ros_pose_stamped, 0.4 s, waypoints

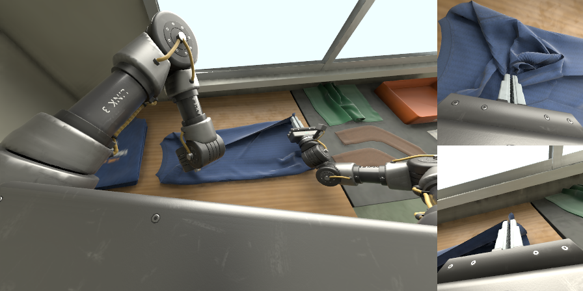R 603 -308 69, 98 19 -12, 19 -98 0, 4. L 387 129 34, 45 11 -89, 22 -97 0, 4. Base. Head 6 60. Camera 116 7 613, 49 5 -87, 10 -99 0
right_pose: {position: {x: 0.6034, y: -0.3078, z: 0.0694}, orientation: {x: -0.745, y: -0.070, z: -0.661, w: 0.063}}
right_gripper: {position: 0.0042}
left_pose: {position: {x: 0.3870, y: 0.1292, z: 0.0336}, orientation: {x: -0.965, y: -0.110, z: -0.235, w: 0.028}}
left_gripper: {position: 0.0035}
base: {forward: 0.0000, left: 0.0000, turn_left: 0.000}
head: {pan: 0.100, tilt: 1.051}

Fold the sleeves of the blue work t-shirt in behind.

right_pose: {position: {x: 0.5978, y: -0.3090, z: 0.0655}, orientation: {x: -0.749, y: -0.070, z: -0.656, w: 0.063}}
right_gripper: {position: 0.0057}
left_pose: {position: {x: 0.3869, y: 0.1292, z: 0.0336}, orientation: {x: -0.965, y: -0.110, z: -0.235, w: 0.028}}
left_gripper: {position: 0.0060}
head: {pan: 0.098, tilt: 1.051}
